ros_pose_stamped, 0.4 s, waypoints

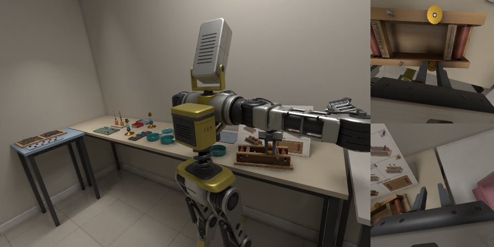R 439 -396 219, 70 12 -70, 18 -98 0, 29. L 319 -153 93, 0 -1 -100, 31 -95 1, 22. Base. Camera -583 -589 592, 60 74 -31, 75 -65 -11
right_pose: {position: {x: 0.4392, y: -0.3962, z: 0.2190}, orientation: {x: -0.919, y: -0.083, z: -0.384, w: 0.033}}
right_gripper: {position: 0.0287}
left_pose: {position: {x: 0.3195, y: -0.1527, z: 0.0929}, orientation: {x: 0.987, y: 0.159, z: 0.000, w: 0.003}}
left_gripper: {position: 0.0224}
base: {forward: 0.0000, left: 0.0000, turn_left: 0.000}

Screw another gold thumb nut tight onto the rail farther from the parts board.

right_pose: {position: {x: 0.4397, y: -0.3964, z: 0.2185}, orientation: {x: -0.919, y: -0.083, z: -0.384, w: 0.033}}
left_pose: {position: {x: 0.3196, y: -0.1528, z: 0.0910}, orientation: {x: 0.953, y: -0.302, z: 0.000, w: 0.003}}
left_gripper: {position: 0.0144}
base: {forward: -0.0001, left: 0.0000, turn_left: 0.000}
